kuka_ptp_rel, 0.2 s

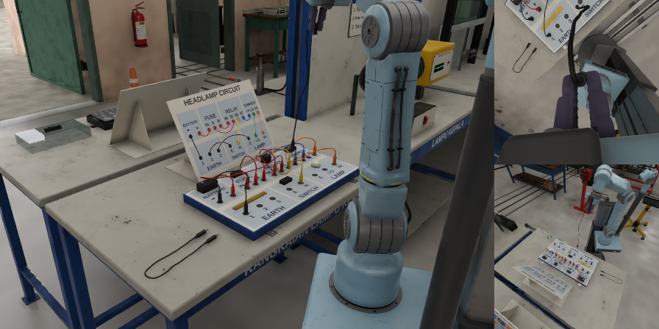R joints 77 -2 19 70 -41 124 -42, 260 -294 521, 14 -16 -98, -84 -53 -3, 10. Torso joints 515. Base. Camera 116 821 666, 25 -87 -43, -96 -28 0

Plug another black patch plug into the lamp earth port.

PTP_REL {A1 -0.04, A2 0.21, A3 0.06, A4 -0.15, A5 -0.09, A6 0.00, A7 0.07}
GRIP(0.0)
SET_base({forward 23.0, left 41.9, turn_left -0.01})
